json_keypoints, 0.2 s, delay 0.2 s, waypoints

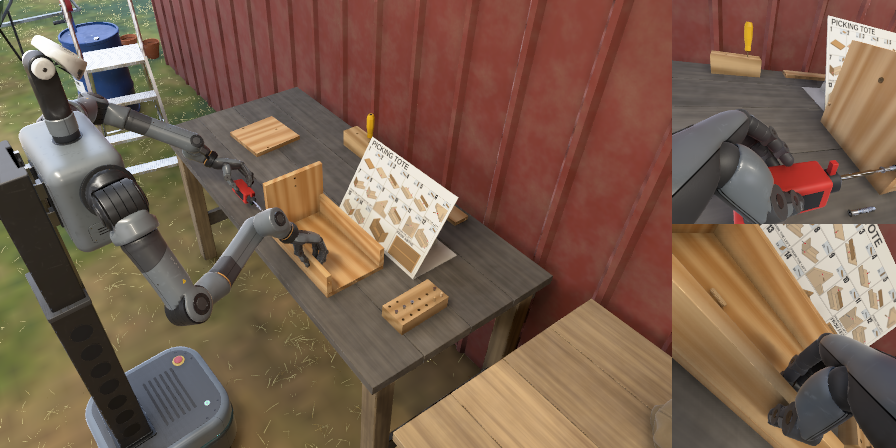R 542 -272 856, -1 -25 -97, 100 -5 0, 11, tips 17 33 123, 25 60 125, 6 60 124, -14 60 121. L 572 188 866, -5 -73 -68, -100 6 1, 32, tips 17 -23 123, 25 -69 124, 6 -73 124, -15 -72 121. Base. Camera -129 -1271 2048, 46 60 -66, 78 -62 -1
{"right": {"points": [544.0, -241.2, 972.0, 526.8, -270.9, 855.9, 557.8, -272.4, 855.9], "thumb": [16.8, 32.6, 123.1], "index": [24.7, 60.0, 124.7], "middle": [5.6, 60.3, 124.3], "ring": [-13.7, 60.1, 121.0]}, "left": {"points": [578.2, 275.3, 947.5, 546.3, 189.4, 865.8, 598.0, 186.2, 865.4], "thumb": [16.8, -22.7, 123.1], "index": [25.5, -68.6, 124.4], "middle": [5.6, -73.5, 124.2], "ring": [-14.8, -72.2, 121.0]}, "base": [0.0, 0.0, 0.000]}

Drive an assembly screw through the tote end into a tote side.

{"right": {"points": [543.4, -241.0, 972.5, 531.8, -271.4, 856.5, 552.3, -272.6, 856.6], "thumb": [26.1, 81.6, 91.1], "index": [21.7, 28.1, 107.6], "middle": [5.6, 43.6, 115.4], "ring": [-12.8, 52.6, 117.9]}, "left": {"points": [578.1, 273.2, 947.1, 554.0, 186.1, 865.9, 590.9, 184.0, 865.7], "thumb": [23.3, -72.5, 97.2], "index": [23.5, -42.6, 113.5], "middle": [5.6, -51.2, 114.1], "ring": [-16.8, -64.7, 119.1]}}
